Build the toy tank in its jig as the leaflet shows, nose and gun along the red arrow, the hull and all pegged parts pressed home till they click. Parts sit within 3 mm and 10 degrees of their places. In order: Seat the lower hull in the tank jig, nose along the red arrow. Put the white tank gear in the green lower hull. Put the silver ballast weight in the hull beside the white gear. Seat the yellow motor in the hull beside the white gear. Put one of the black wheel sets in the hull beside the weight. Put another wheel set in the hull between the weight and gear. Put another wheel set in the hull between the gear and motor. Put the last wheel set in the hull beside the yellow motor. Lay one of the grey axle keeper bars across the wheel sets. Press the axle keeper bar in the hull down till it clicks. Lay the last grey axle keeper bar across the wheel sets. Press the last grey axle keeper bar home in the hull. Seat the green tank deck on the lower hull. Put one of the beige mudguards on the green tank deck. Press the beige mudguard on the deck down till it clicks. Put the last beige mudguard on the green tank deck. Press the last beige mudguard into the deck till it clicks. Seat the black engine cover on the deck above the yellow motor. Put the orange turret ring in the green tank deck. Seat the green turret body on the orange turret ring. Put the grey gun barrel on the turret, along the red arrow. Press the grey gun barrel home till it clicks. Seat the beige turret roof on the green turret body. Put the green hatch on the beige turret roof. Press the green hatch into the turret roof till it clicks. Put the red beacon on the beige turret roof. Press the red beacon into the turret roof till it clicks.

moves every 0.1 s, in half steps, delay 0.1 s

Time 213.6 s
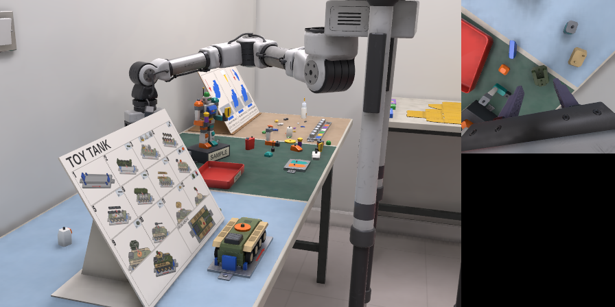C516 R439613622500600500414500449060e515541670

R498514500
hold
hold
hold
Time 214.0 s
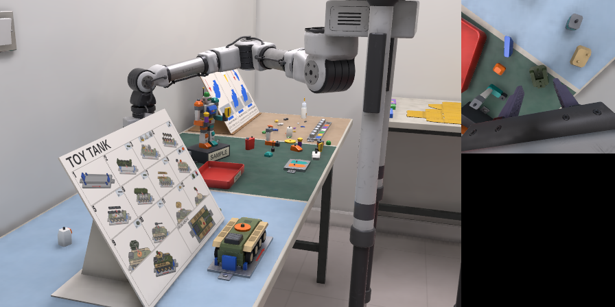C516 R438616623500600500414501449060e514542669

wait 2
R498514498500502500500
R498528498500504500500
R497548496500504500500
R498556498
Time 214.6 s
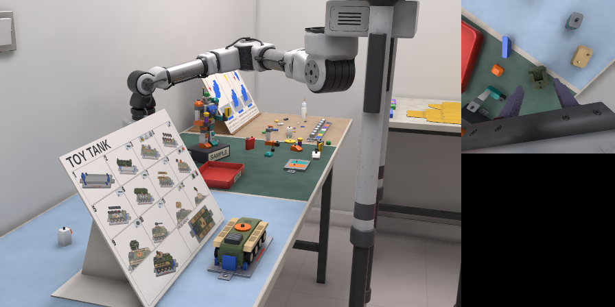C516 R438619623500600500414501450060e514544669

R498552498500502500500
R500538500
R500520500
R500508500
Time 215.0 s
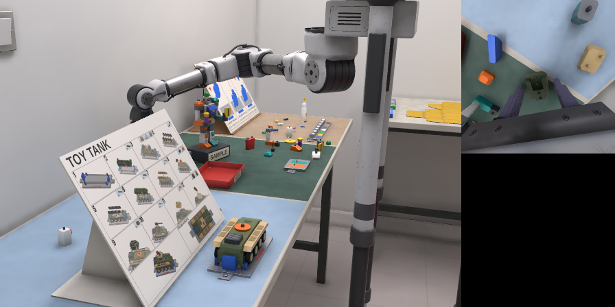C516 R437629622501600500413501451060e513548668

hold
R500500500500500500476
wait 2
R500500500
hold
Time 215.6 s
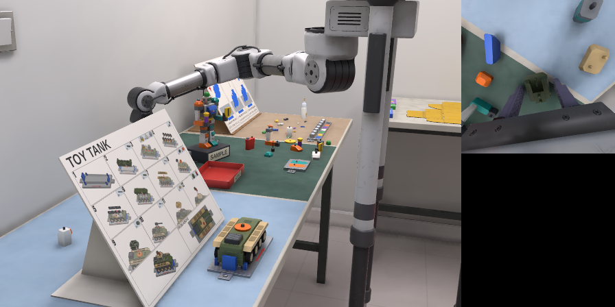C516 R437630622500600500413501451059e513549668

hold
hold
hold
R500484500
R500462500500500500490
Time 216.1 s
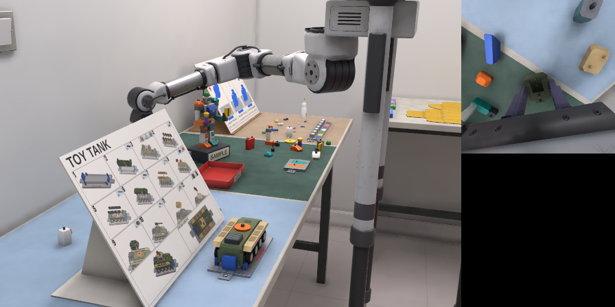C516 R437630622500600500413501451043e513549668

R502428498500498500500
R509406491498494500500
R523402475500484500500
R540416456500472500500e513464506
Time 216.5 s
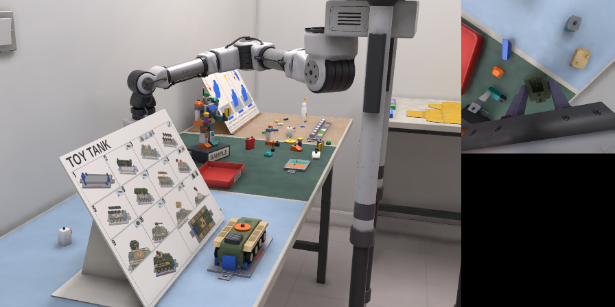C516 R438617622500600500414500450043e514542669

R559440435500458500500e513476506
R571458421500450500500e511480505
R579470414500444498500e502478498
R582470411500442498500e495478493
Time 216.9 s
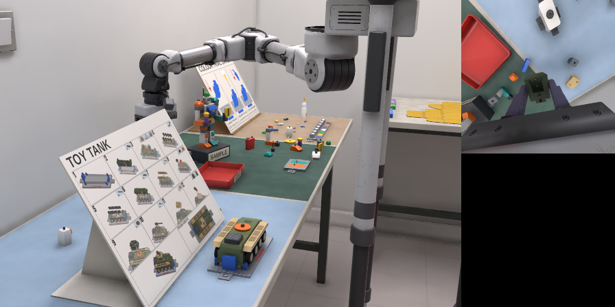C516 R450603608499600500433500426043e517536670

R582470411500442498500e488480490
R582472409500442498500e482486488
R580470410500442498500
R580470410500442500500
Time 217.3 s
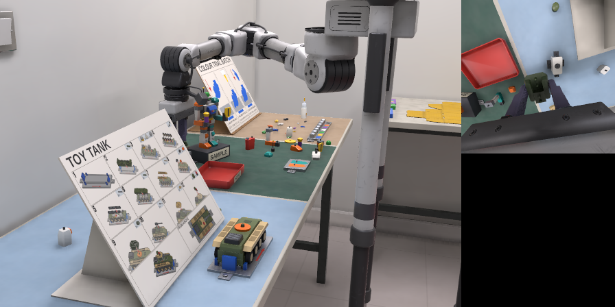C516 R467597591500600500467500406043e515532668

R580472410500442500500
R580476408498442498500
R573484403500442498500
R566492398500442498500
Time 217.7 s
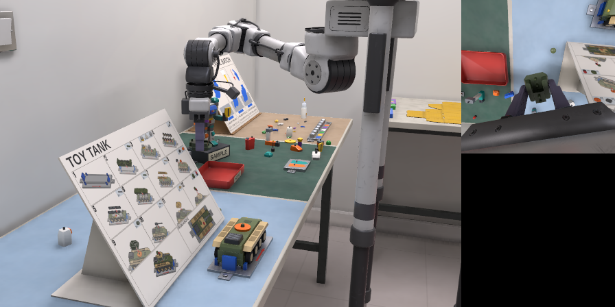C516 R481592575500600500502500400043e507529662

R557504393500440500500
R551514390498440500500
R542526387498442500500
R534534386500444498500
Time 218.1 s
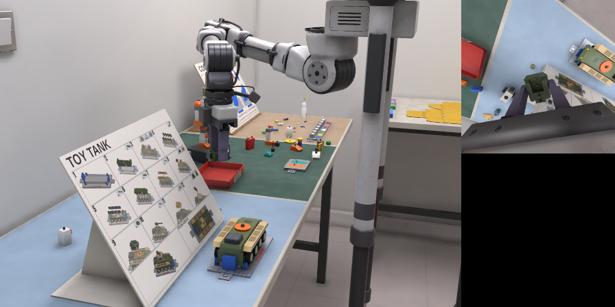C516 R494593552500600500546500411043e490528645

R530538385500444498500
R530538385498444500500
R530538387498444500500
R529536391498446500500
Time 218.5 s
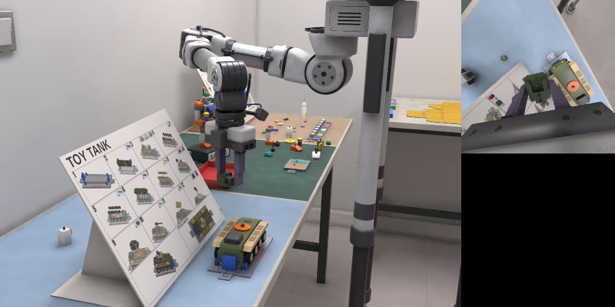C516 R501601529500600500577500436043e476532619

R524532404500452500500
R521526420498462500500
R514520441498472500500
R510516458498480500500
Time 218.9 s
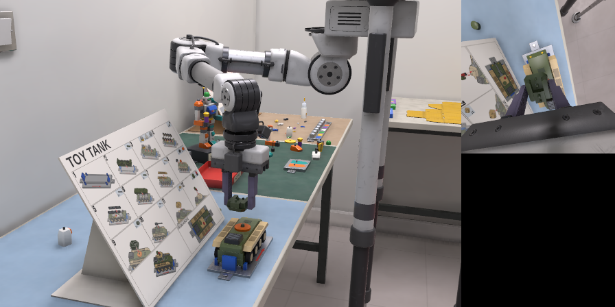C516 R505607511500600500593500462043e472537596

R506512475500488500500
R503510490500494500500
R500506498
R500504500
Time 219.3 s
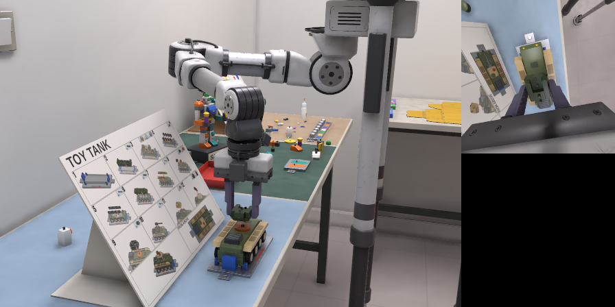C516 R507609507500600500595500470043e472538590

hold
hold
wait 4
R498508498
R498514498
